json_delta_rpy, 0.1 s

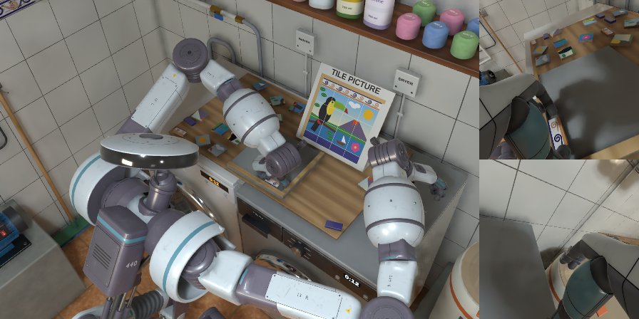R 708 -497 147, 0 -1 -100, 77 -64 1, 119, tips 21 -14 152, 30 130 154, 6 130 155. L 557 -66 43, 21 -8 -97, 6 -99 9, 37, tips 22 -19 142, 23 -98 143, 8 -54 85. Base. Camera -248 -791 1314, 46 51 -73, 68 -73 -8

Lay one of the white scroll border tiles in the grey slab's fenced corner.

{"left": {"position": {"x": -0.3, "y": -5.5, "z": 0.9}, "rotation": {"roll": -1.3, "pitch": -0.1, "yaw": 0.0}, "middle": {"middle_x": 0.0, "middle_y": -0.1, "middle_z": 2.1}}}
